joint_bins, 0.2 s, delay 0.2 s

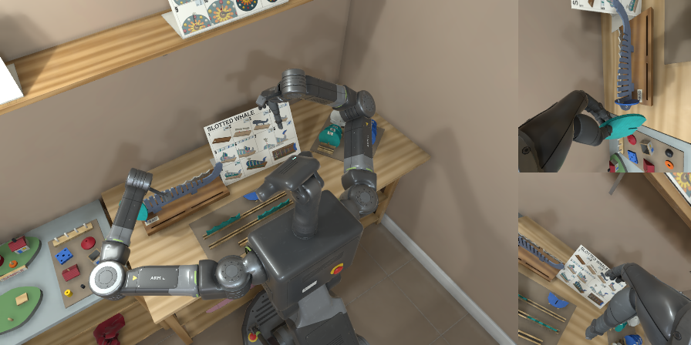R joints 113 38 -59 106 84 -114 64, 408 -156 516, 0 0 -100, 100 0 0, 96, tips 15 -12 123, 21 106 124, 4 106 125, -13 107 122, -28 104 102. L joints 96 63 -83 104 67 -77 -11, 519 365 296, 15 57 -81, -76 59 27, 1, tips 15 -38 124, 23 -53 126, 6 -54 125, -10 -43 56, -22 -42 51. Torso joints 321. Base. Camera -360 325 1360, 54 -30 -79, -53 -85 -4

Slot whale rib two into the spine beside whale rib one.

128 128 128 128 128 128 128 255 128 128 128 128 128 128 128 128 128 128 128 128 128 128 128 118 128 140 101 180 148 47 0 128 128 128 128 128 128 128 128 128 128 128 128 128 128 128 128 128 128 128
